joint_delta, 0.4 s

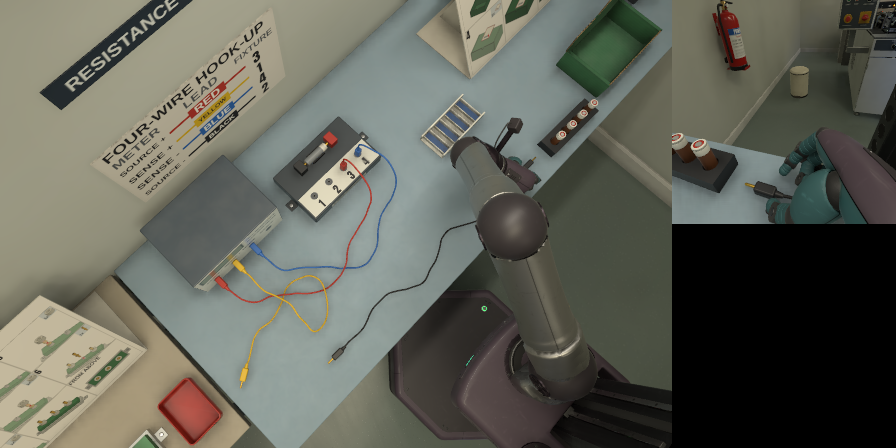R joints 10 50 -25 99 146 -60 8, 342 -360 32, -1 -63 -77, -100 2 0, 16, tips 15 25 124, 15 69 125, 6 43 74, -10 40 66, -22 39 59. Torso joints 677. Base. Camera 406 242 1160, 15 -16 -98, -72 -69 0

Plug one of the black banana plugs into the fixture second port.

R534528521476489507517484t501515496i502483496m500500498r500500498l500500498 B500500500
